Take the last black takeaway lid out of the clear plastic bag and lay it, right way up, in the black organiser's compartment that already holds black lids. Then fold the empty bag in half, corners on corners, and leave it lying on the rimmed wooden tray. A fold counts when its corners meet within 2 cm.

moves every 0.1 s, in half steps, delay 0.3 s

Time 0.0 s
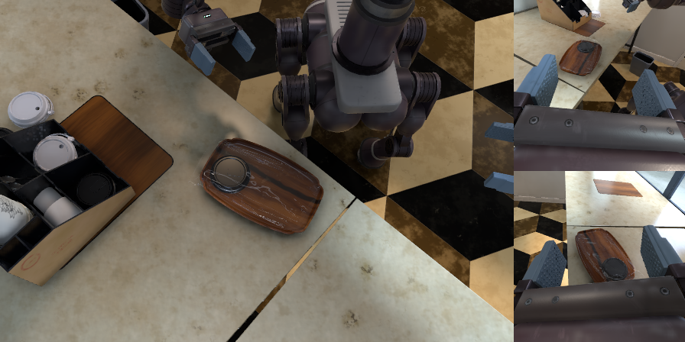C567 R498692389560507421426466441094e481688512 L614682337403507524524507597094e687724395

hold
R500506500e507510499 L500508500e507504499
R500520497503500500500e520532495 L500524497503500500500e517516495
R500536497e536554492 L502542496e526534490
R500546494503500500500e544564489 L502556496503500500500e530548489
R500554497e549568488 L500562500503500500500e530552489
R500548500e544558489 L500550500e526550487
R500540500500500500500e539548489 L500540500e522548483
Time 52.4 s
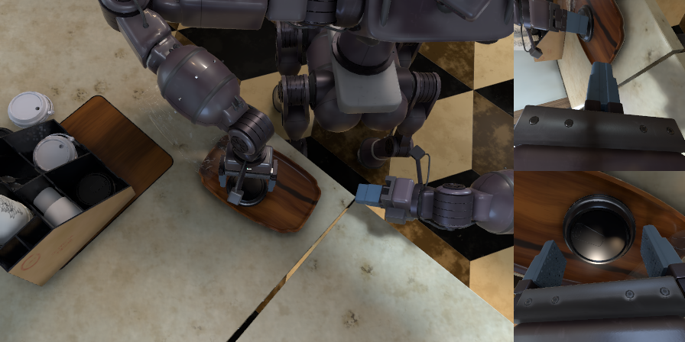C567 R507744344499599483400500510094e448678411 L566726333416547529545588486000e689714340

hold
R499506499500500500460
R499502499500500500460
R499502499500500500460
hold
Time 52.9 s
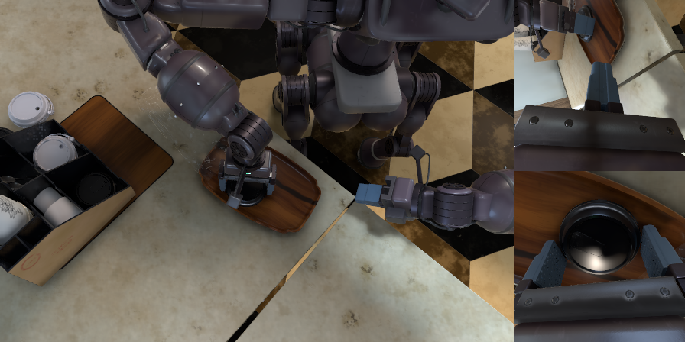C567 R508747344499599483401500510094e448677410 L566726333416547529545588486000e689714340

R500502500499498499500
hold
hold
hold
hold
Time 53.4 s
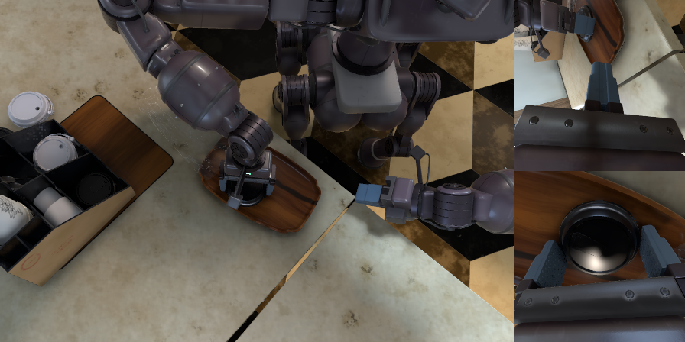C567 R507747344498599483400500510092e448677409 L566726334416547529545588486000e689714340

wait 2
R500460497
R497416497e495512527 Le501500499
R486398499
R472406499500498503500
R452426495498486504500
R434446495498474507500
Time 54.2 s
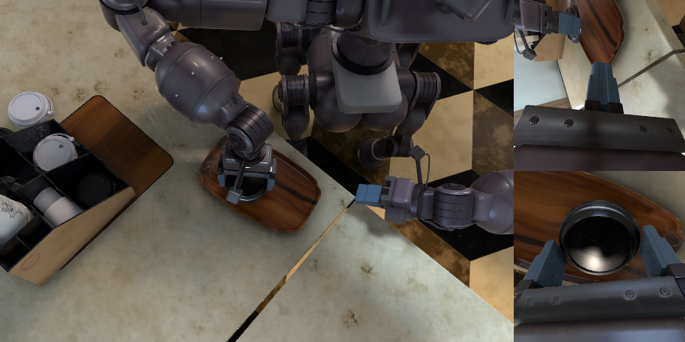C567 R507735343499598483400501509092e448679413 L566726334416547529545588486000e689714339

R415466496497468508500
R404478496497466508500
R398484495497466508500e503520548
R398484495495466510500
R397484497497466511500
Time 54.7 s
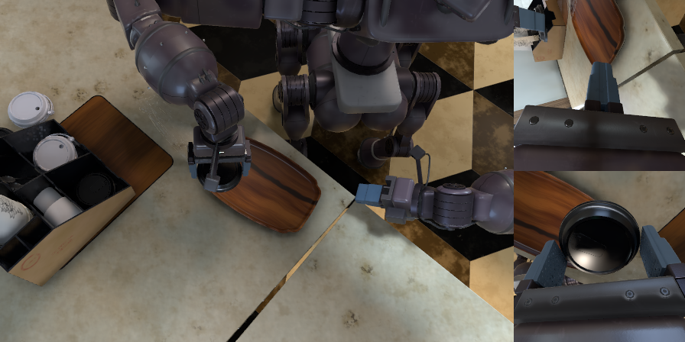C567 R490720343499598481401497490092e447686424 L566726333416547529545588486000e689714339

R397486497498466510500
R395486495497466508500
R397486497497466508500
R397484497498466510500
R398484495497466511500
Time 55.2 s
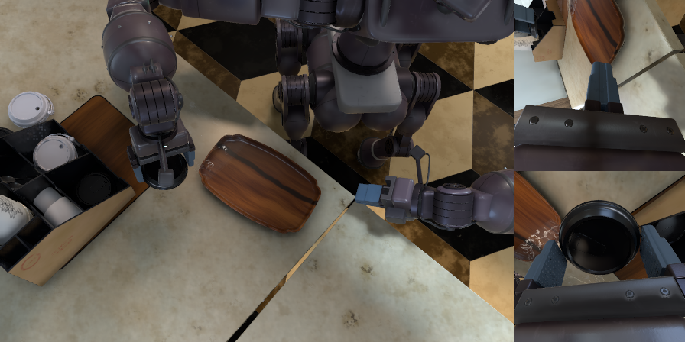C567 R463716342499598478409490459092e448691435 L566726333416547529545588486000e689714339

R401486495495466510500
R407494496497466508500
R425518495498474507500
R446540497500484506500
R472534499500492503500
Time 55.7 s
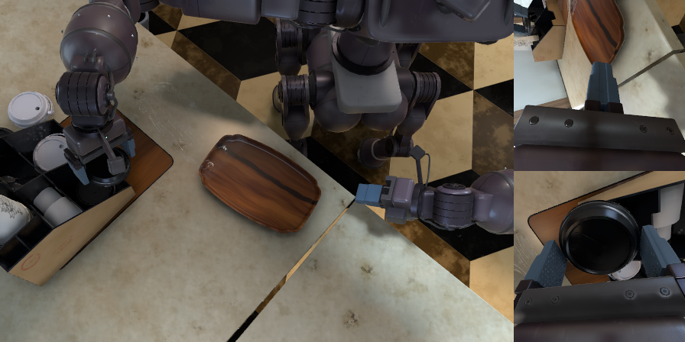C567 R433712342500597474430482431092e448692435 L566726334416547529545588486000e689714339

hold
hold
hold
R504528504
R508554509
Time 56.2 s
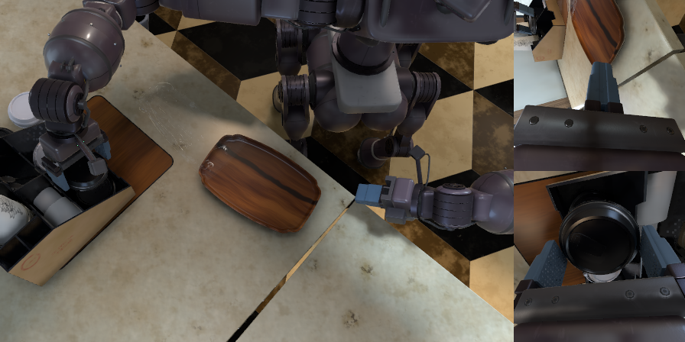C567 R426718341500596474437480425092e448693435 L566726333416547529545588486000e689714339

R505560506
R501554501
R499546499
R496540498
R496534496
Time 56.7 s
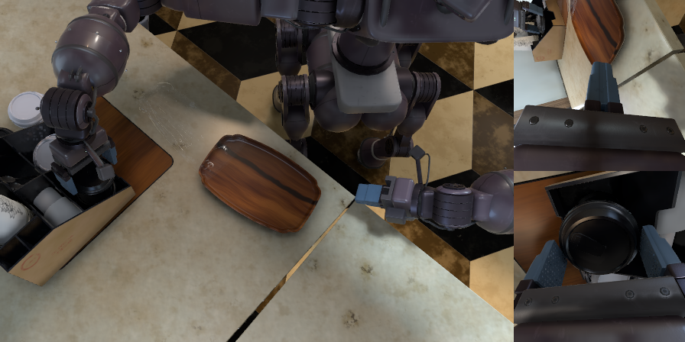C567 R427728342500597474436480425092e448695437 L566726333416547529545588486000e689714339

R497530497500502500510
R497518497
hold
R500502500
hold
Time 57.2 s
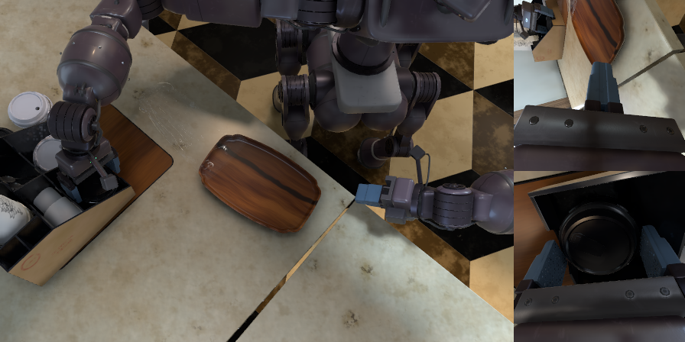C567 R426738342500597474436480426092e449698437 L566726334416547529545588486000e689714339

hold
R500498500
R500496500499500501486
hold
R500498500
hold
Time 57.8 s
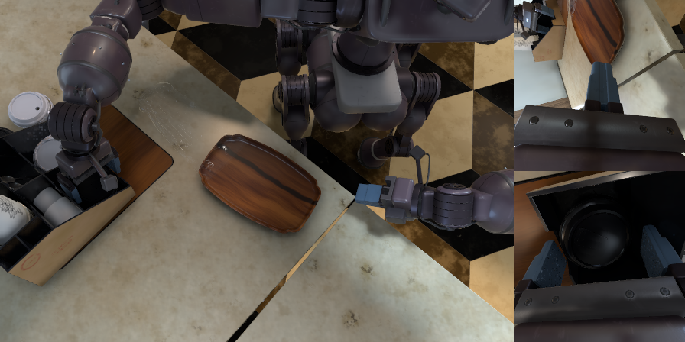C567 R426738342500597474436480426094e449698437 L566726333416547529545588486000e689714339

hold
hold
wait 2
R500496500
R503478503
R507456507500500500460
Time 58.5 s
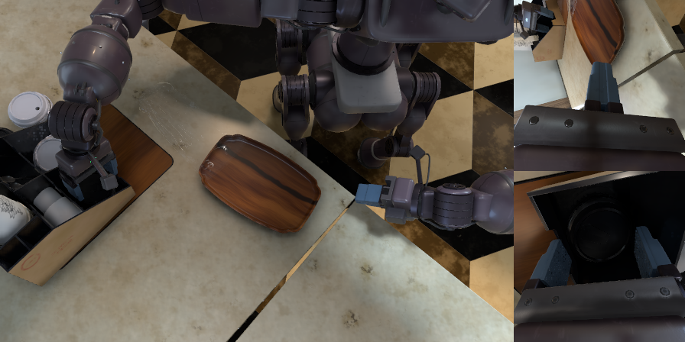C567 R426737342499596473436479426080e449698437 L566726333416547529545588486000e689714339

R515432522500498500460
R518422535500496500460
R516442542494486500500
R512472540489474502500
R509490546487468504470
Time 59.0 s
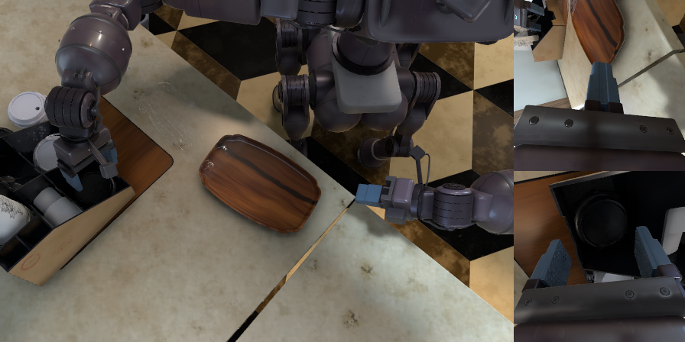C567 R428726345500596473437479426080e449696439 L566726333416547529545588486000e689714339

R509494551486466502500
R509496554486466502500
R509498554484468504500
R509502554484468504500
R509504557486468502500
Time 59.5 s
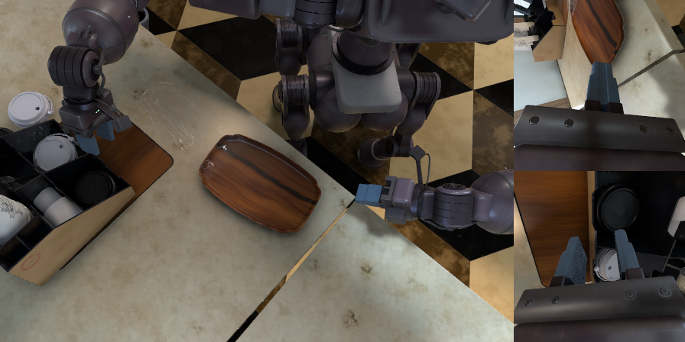C567 R431720358506593463458469415035e453700452 L566726334416547529545588486000e689714339

R509508557487466504500
R510510556487466504500e535538538
R510512553486468502500e532538535
R509514549486468502500e531532531
R509514546487466504500
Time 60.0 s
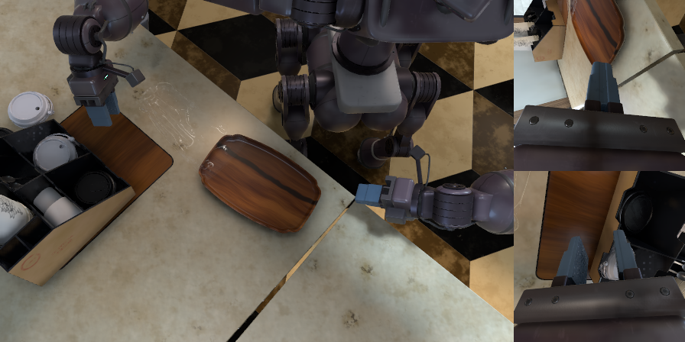C567 R434721373516587453486455412035e461709467 L566726333416547529545588486000e689714339

R508516547486466505500
R509522549486468502500
R510522550486468502500
R510524550486468502500
R510524550487466504500
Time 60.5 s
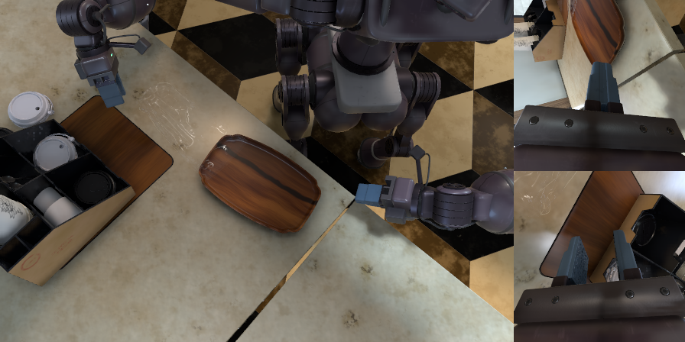C567 R437725386528581448515443419035e469718475 L566726333416547529545588486000e689714340

R510526550487466504500
R510526550486468502500
R509526551486468502500e525524510
R508524547487468504500
R507514529491480502500
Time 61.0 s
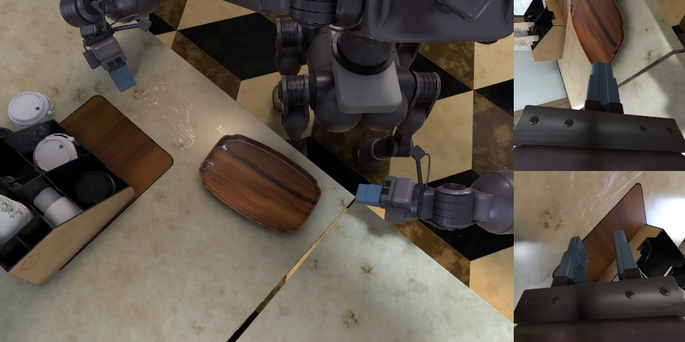C567 R440732401544573448541432439035e479725482 L566726334416547529545588486000e689714340

hold
R500500500
hold
hold
hold
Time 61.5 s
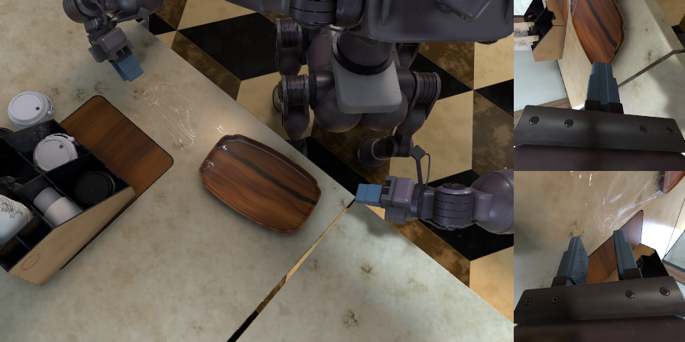C567 R442735407550571450550429450035e482728483 L566726334416547529545588486000e689714339

R507502480511502512466
R513504461523504522500
R518504454526504525500
R515506457526504525500
R514510462522504521500
R514514471516504518500
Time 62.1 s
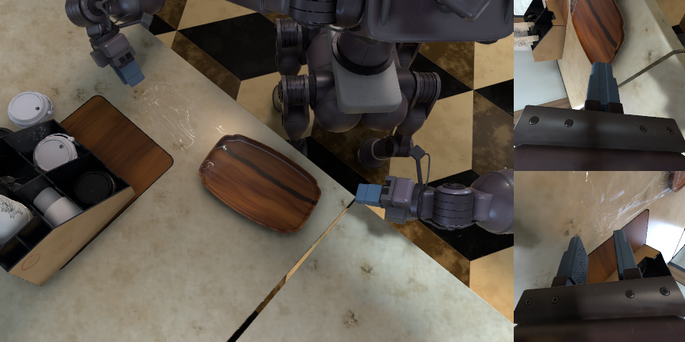C567 R443736402542581458556441442035e479724482 L566726333416547529545588486000e689714339

R512524489509502510500
R511528503
R512526513
R515520516
R515520516
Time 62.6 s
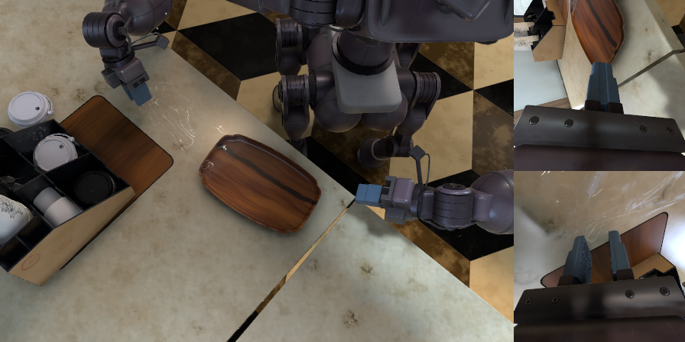C567 R447740395527592471562460432010e476722481 L566726333416547529545588486000e689714339

R511520512e521518511
R509522510
R507522507
R505514506
R501502501
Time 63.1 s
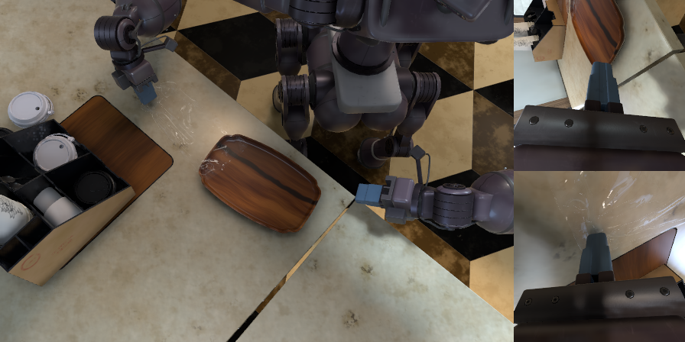C567 R450746399527592470562460432000e480725484 L566726334416547529545588486000e689714339

R500478500
R497460503499500499534
R492458512492498494500
R485466522485498487500
R480476529481496479500
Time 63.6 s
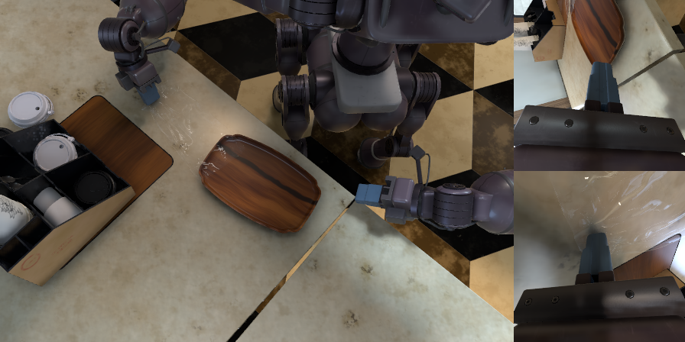C567 R451747400527591470562460432000e482725485 L566726333416547529545588486000e689714339

R477484532477496475500
R474486534474496475500
R477486534476496476500
R486492521485496487500
R495498507
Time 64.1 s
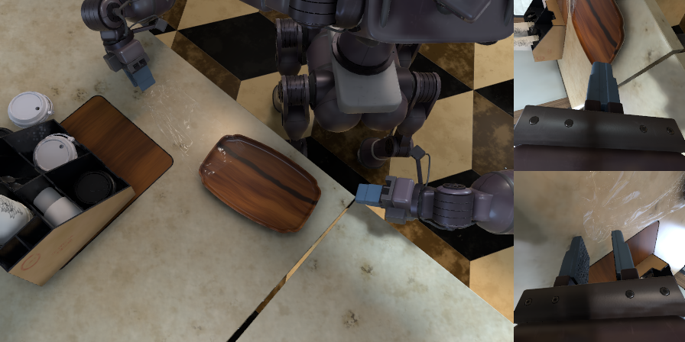C567 R447738406541582459556442441034e483725487 L566726333416547529545588486000e689714339

hold
R500500500500500500500
R503504500499500499496
R516520496500502497500
R530536494499502496500e528536498
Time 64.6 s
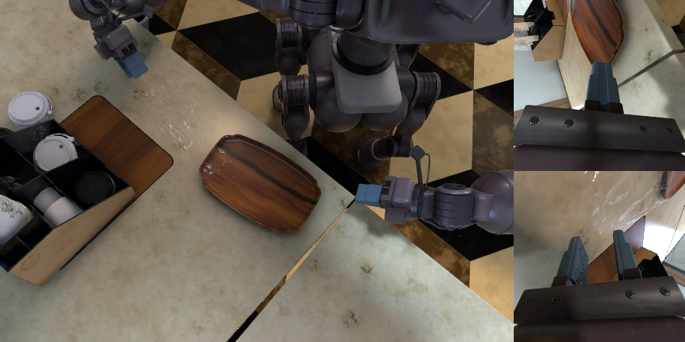C567 R444736410550571450551430450034e485727487 L566726333416547529545588486000e689714339

R534538490497502497500e533538500
R532528487496502498500
R528516486
R522506485
R519502485
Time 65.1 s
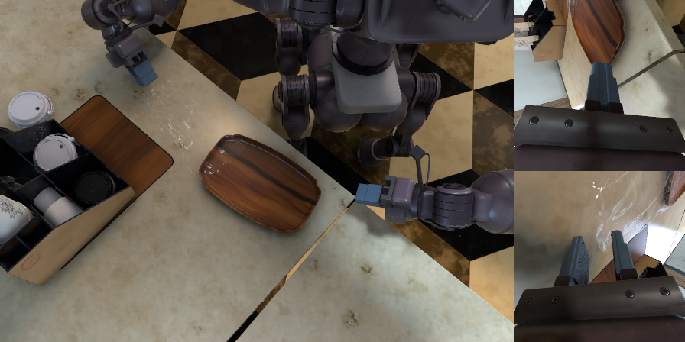C567 R450743409551569449548428451030e489732487 L566726334416547529545588486000e689714339

R519502485500500500470
R510502491
R501504499
hold
R499502501
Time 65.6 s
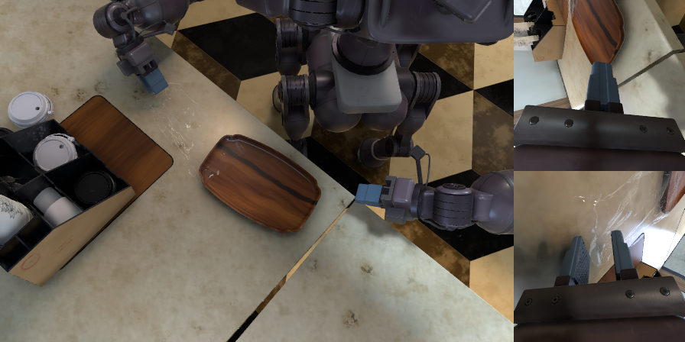C567 R455745405551569448548427451030e492735487 L566726333416547529545588486000e689714339

hold
hold
hold
R501496499
R503476494
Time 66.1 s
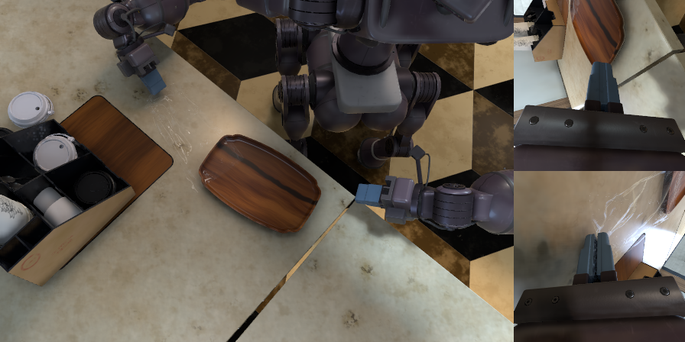C567 R455745405551569448548427451002e492736487 L566726333416547529545588486000e689714339

R506454489500498500500
R506442486
R506446486499498499500
R503466492
hold
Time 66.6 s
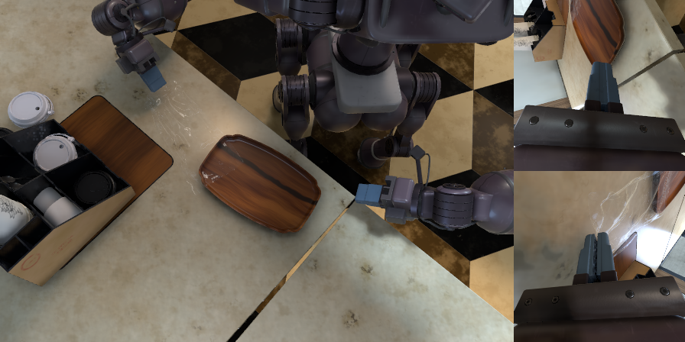C567 R456737403551569449549428451002e489732487 L566726333416547529545588486000e689714339

R500498500
hold
hold
R513466485504496504500
R527430467507492507500
R533414459508490509500
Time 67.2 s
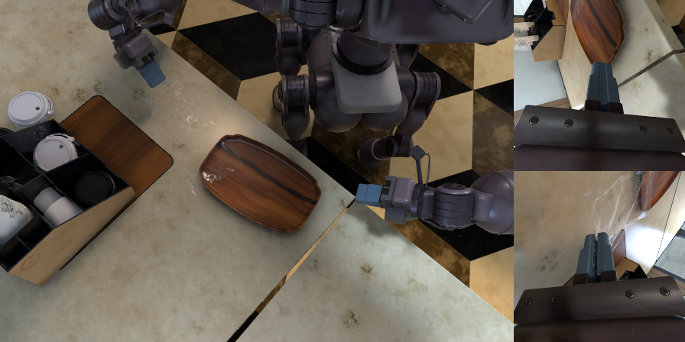C567 R457733402552568448548427452002e487730486 L566726333416547529545588486000e689714339

R533418462507492507500
R534420461505492506500
R539422457507490507500
R543426452508490509500
R545430451508492509500
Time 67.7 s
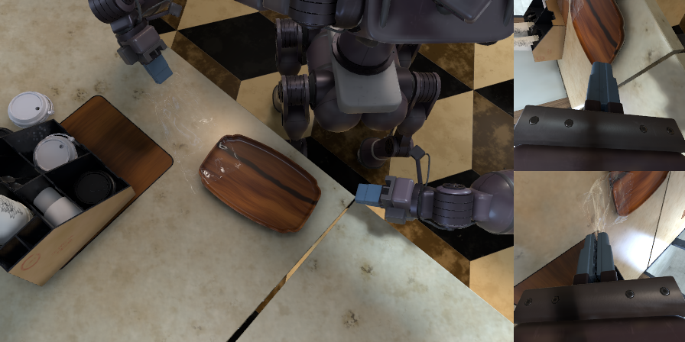C567 R464712392550575457557434451002e474717481 L566726334416547529545588486000e689714339

R549434450508492512500
R552440447511490515500
R555446445511490515500
R556450443511492515500
R559452443509492516500
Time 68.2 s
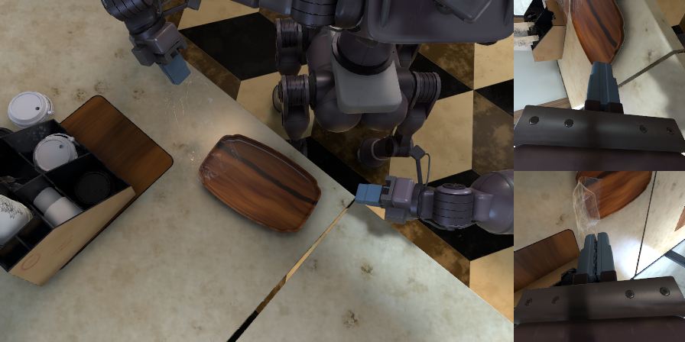C567 R475694380545583467567444451002e461703471 L566726334416547529545588486000e689714339

R561454442509490516500e469418407
R561456442509490516500
R556458446509492513500
R536474465505496509500
hold
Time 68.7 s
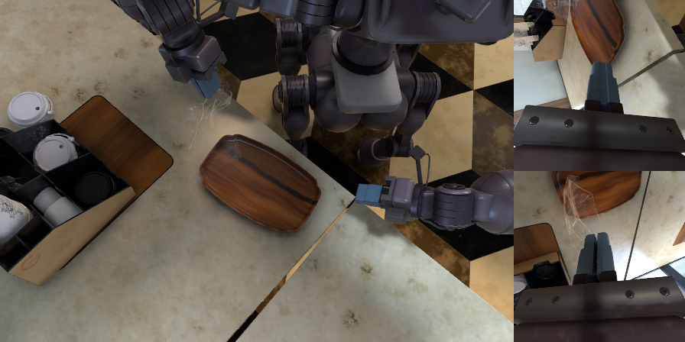C567 R491681365534592479578460453002e450682448 L566726333416547529545588486000e689714339

hold
hold
hold
hold
hold
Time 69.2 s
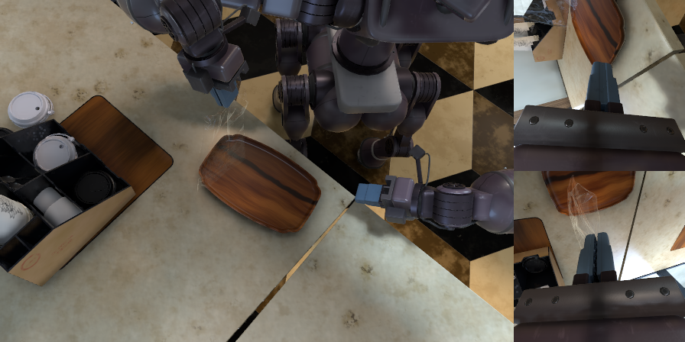C567 R497676359530594483582466453002e448674434 L566726334416547529545588486000e689714339

R499500501
hold
hold
hold
hold
hold
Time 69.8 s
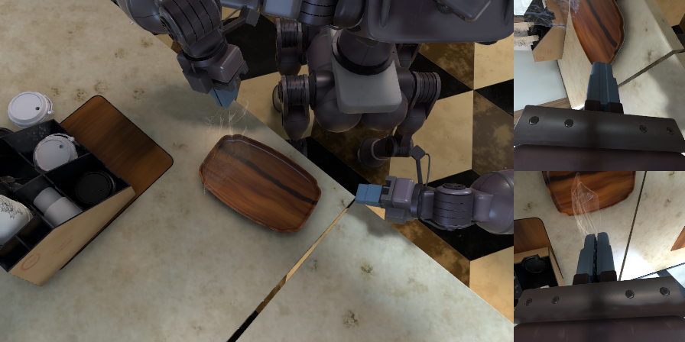C567 R497676359530594483582466453002e448674434 L566726333416547529545588486000e689714339

hold
hold
hold
hold
hold
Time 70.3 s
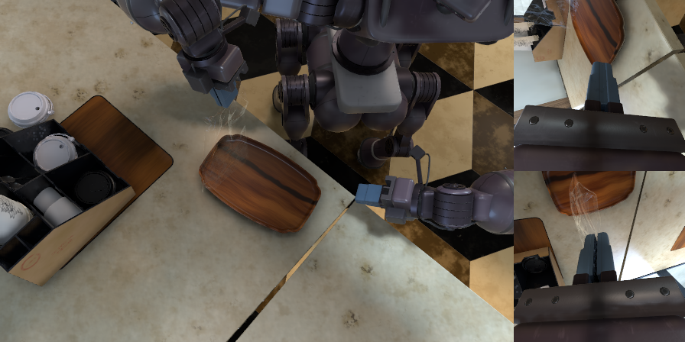C567 R497676359530594483582466453002e448674434 L566726333416547529545588486000e689714339

hold
R505514514500498500500
R510528526500496500500
R515536519
R518540502499498496500
R523540487495500488500
R529538479492500483500
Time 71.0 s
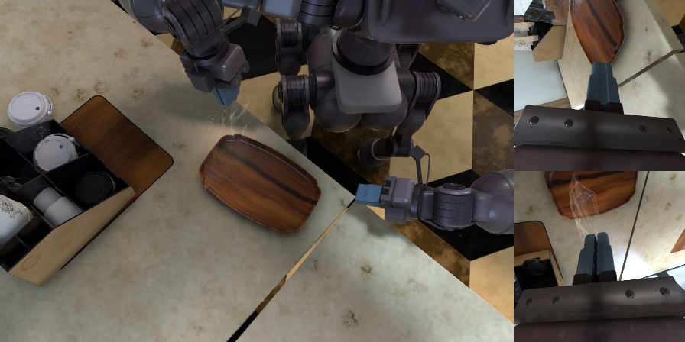C567 R498679362530594483582466455002e448676437 L566726334416547529545588486000e689714339

R534538472488500478500e501512504
R535538468486500475500
R532540473484500474500
R529544476484500471500
R525546477483500469500
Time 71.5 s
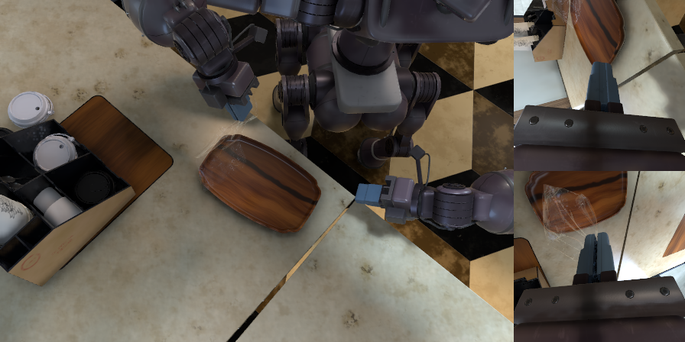C567 R506691357542588477577452458002e448680439 L566726333416547529545588486000e689714339

R522542480484500471500
R513526488489502483500
R504510496
R500500500500500500500
hold
